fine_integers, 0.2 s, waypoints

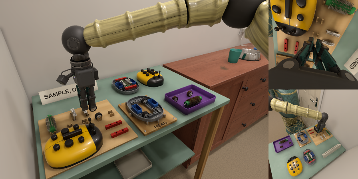R 822 -48 901, 1 1 -100, 98 -21 1, 11. Camera 336 173 1244, 63 -60 -49, -69 -72 -1
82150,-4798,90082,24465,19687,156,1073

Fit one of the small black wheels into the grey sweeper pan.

80910,-9288,90353,24482,19647,169,0
